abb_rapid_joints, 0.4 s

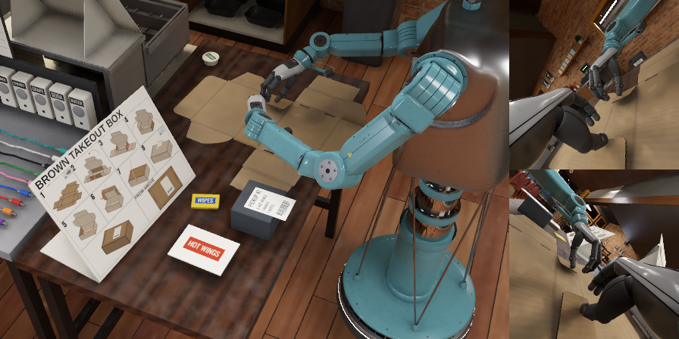R joints 38 14 -36 63 88 -41 -70, 568 -33 822, 23 42 -88, 42 77 48, 27, tips 16 26 124, 21 68 125, 4 69 125. L joints 33 18 -31 70 81 -39 -62, 569 73 821, 27 -39 -88, -51 72 -48, 26, tips 15 -27 124, 21 -68 125, 4 -69 125. Torso joints 335. Base. Camera -118 1390 2078, 33 -63 -71, -88 -48 2
T_ROB_R: MoveAbsJ [38.2,14.5,-36.2,63.0,88.5,-40.9,-69.7], vmax, fine, tool0;
T_ROB_R: g_MoveTo 27.3;
T_ROB_R: Set_thumb [15.6,26.0,124.1];
T_ROB_R: Set_index [20.7,67.9,125.3];
T_ROB_R: Set_middle [4.3,68.6,125.1];
T_ROB_L: MoveAbsJ [32.8,17.6,-30.9,69.8,81.5,-38.8,-62.2], vmax, fine, tool0;
T_ROB_L: g_MoveTo 26.4;
T_ROB_L: Set_thumb [15.3,-27.1,124.2];
T_ROB_L: Set_index [20.9,-68.4,125.0];
T_ROB_L: Set_middle [4.0,-68.7,124.8];
Set_torso [334.9];
Set_base [0.0,0.0,0.0];

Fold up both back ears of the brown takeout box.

T_ROB_R: MoveAbsJ [37.6,22.8,-34.3,74.9,88.2,-44.6,-61.0], vmax, fine, tool0;
T_ROB_R: g_MoveTo 0.5;
T_ROB_R: Set_thumb [16.0,38.2,120.8];
T_ROB_R: Set_index [20.7,59.3,123.4];
T_ROB_R: Set_middle [4.3,62.7,123.6];
T_ROB_L: MoveAbsJ [32.7,26.0,-29.6,80.0,83.4,-41.8,-55.3], vmax, fine, tool0;
T_ROB_L: g_MoveTo 0.2;
T_ROB_L: Set_thumb [16.0,-38.1,120.9];
T_ROB_L: Set_index [21.0,-59.8,123.2];
T_ROB_L: Set_middle [4.0,-63.4,124.1];
